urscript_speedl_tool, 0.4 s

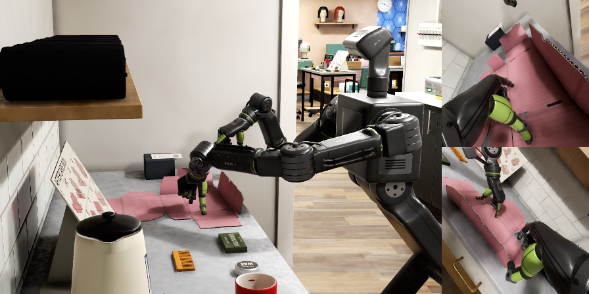R 24 453 2048, -18 98 -3, -84 -17 -52, 35, tips 15 12 112, 15 81 113, 6 44 74, -10 40 66, -22 39 60. L -77 566 1833, -2 100 4, 36 5 -93, 79, tips 16 20 117, 16 -104 124, 6 -43 74, -10 -40 66, -21 -39 60. Base. Camera 576, 0 20 98, 100 0 0

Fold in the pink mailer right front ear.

speedl(in_tool([-0.076, -0.101, -0.036, 0.03, -0.05, -0.08]), a=5) # right
rq_move(161) # right
set_thumb([0.000, 0.000, 0.000]) # right
set_index([0.000, 0.000, 0.000]) # right
set_middle([0.000, 0.000, 0.000]) # right
set_ring([0.000, 0.000, 0.000]) # right
set_little([0.000, 0.000, 0.000]) # right
speedl(in_tool([0.002, -0.001, -0.001, 0.00, 0.00, 0.00]), a=5) # left
rq_move(86) # left
set_thumb([-0.003, 0.000, 0.000]) # left
set_index([-0.003, 0.000, 0.000]) # left
set_middle([0.000, 0.000, 0.000]) # left
set_ring([0.000, 0.000, 0.000]) # left
set_little([0.000, 0.000, 0.000]) # left
set_base([0.000, 0.000, 0.000])
